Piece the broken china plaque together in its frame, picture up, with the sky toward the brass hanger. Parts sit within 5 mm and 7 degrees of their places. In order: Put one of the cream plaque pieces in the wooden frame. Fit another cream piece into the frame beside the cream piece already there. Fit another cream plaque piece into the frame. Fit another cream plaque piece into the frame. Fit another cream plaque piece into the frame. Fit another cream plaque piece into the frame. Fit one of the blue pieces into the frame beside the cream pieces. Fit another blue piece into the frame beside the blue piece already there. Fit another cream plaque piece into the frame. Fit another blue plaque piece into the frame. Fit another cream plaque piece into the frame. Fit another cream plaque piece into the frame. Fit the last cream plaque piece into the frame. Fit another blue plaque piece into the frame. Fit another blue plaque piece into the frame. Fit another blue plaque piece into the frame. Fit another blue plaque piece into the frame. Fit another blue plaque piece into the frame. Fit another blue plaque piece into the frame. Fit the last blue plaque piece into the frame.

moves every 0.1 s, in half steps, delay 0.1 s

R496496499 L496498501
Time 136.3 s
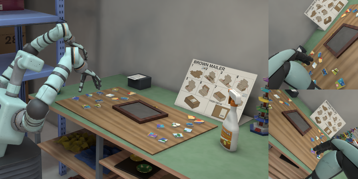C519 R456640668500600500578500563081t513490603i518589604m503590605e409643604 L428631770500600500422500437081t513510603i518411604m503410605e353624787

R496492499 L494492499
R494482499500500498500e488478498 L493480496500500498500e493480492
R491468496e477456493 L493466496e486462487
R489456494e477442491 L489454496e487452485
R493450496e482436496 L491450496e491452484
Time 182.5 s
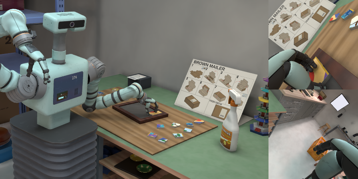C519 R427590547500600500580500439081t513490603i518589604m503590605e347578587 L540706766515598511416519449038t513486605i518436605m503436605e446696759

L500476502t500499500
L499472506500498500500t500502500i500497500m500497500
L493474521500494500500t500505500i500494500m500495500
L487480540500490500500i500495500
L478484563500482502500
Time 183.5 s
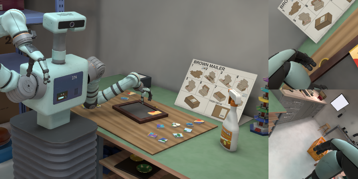C519 R427590547500600500580499439081t513490603i518589604m503590605e347578587 L531698793509599510433513427048t513491604i518431605m503431605e446693764

L468496602491464506500e515484526
L469496600491464506500e521482527
L469498596491464506500e523482527
L470498592493462505500e523482525
L472498586496462501500e522482523
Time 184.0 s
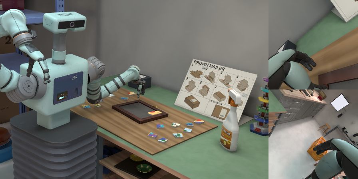C519 R427590547500600500580499439081t513490603i518589604m503590605e347578587 L521697823501600501464501407048t513491604i518431605m503431605e452687773

L472500582498462502500e520480521
L473500578500462502500
L474500572502462500500
L478502567504462501500
L479502561504462501500
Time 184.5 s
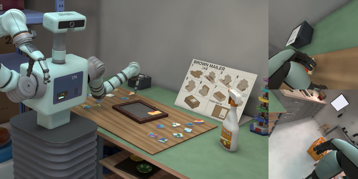C519 R427590547500600500580499439081t513490603i518589604m503590605e347578587 L514698844500600499499499400048t513491604i518431605m503431605e459681779

L480502555502460500500
L483502550502460500500
L487504544502462500500
L488504538502462500500
L489504532502462502500
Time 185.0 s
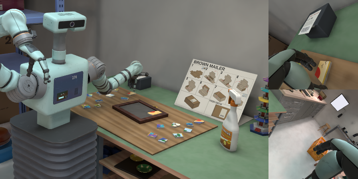C519 R427590547500600500580499439081t513490603i518589604m503590605e347578587 L510700858501600499536499407048t513491604i518431605m503431605e468674783

L490504529502462502500
L493506523502462500500
L494506517502464500500
L496508509502466500500
L497508505502470500500
